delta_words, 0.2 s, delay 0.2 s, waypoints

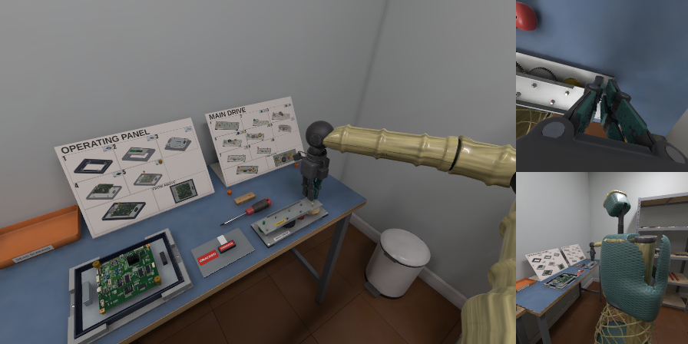R 189 551 642, 0 100 -1, 86 1 51, 7. Base. Head -20 35. Camera 606, 0 58 81, 100 0 0

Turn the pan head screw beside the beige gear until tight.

R right 12 down 1 away 1 cw 48 tipright 1 close 7 B500500500
